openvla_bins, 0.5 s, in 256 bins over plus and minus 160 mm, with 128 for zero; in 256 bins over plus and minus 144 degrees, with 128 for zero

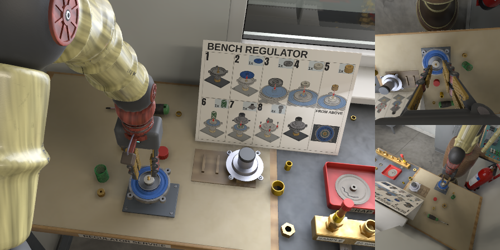R -102 105 928, -1 61 79, -99 -11 7, 30. Camera 950, 1 -61 -79

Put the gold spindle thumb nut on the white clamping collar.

64 136 148 128 128 128 58
